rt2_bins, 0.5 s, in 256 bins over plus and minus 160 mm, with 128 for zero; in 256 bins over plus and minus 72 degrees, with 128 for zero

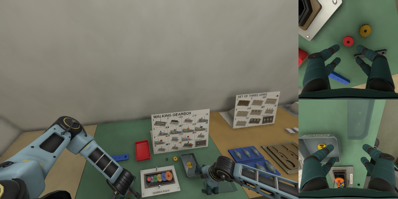R 315 -253 75, -2 6 -100, -96 -29 0, 67, tips 18 -41 131, 19 41 131, -19 41 131, -19 -41 131. L 213 166 47, 5 13 -99, -93 36 0, 39, tips 18 27 131, 19 -28 131, -19 -28 131, -19 28 131. Base. Camera 136 16 779, 74 15 -66, 20 -98 0

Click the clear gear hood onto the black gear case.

0 132 65 118 123 127 127 102 128 128 128 128 128 128 128 128 128 128 128 128 128 128 128 128 128 128 167 128 128 128 128 128 128 128 128 128 128 128 128 128 128 128
